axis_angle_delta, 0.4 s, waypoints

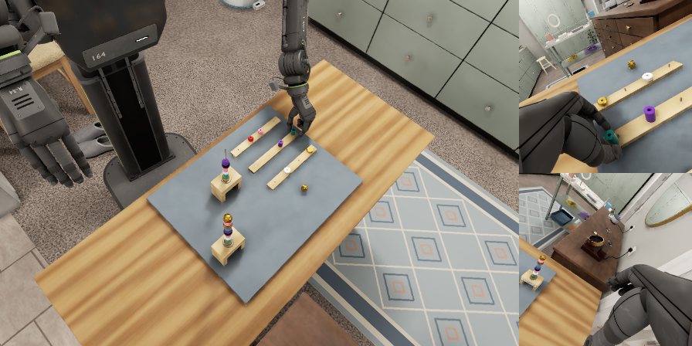R 499 -217 448, 0 0 -100, 100 0 0, 81, tips 13 -10 103, 18 89 104, 3 90 105, -11 90 102, -24 88 86. L 465 333 34, 4 -31 -95, -99 -15 0, 13, tips 13 -21 105, 13 -58 106, 6 -36 62, -8 -34 55, -18 -32 50. Base. Camera 873 -192 892, -36 35 -87, 61 79 7

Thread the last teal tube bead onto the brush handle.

right position: -0.1 -0.1 0.0
left position: 0.0 0.0 0.0; rotation: 0.21 -0.49 -0.85 0.6; gripper: 0.0; thumb: 0.0 -0.9 0.0; index: 0.0 1.0 0.0; middle: 0.0 0.0 0.0; ring: 0.0 0.0 -0.1; little: 0.0 0.0 0.0
base: 0.0 0.0 0.0
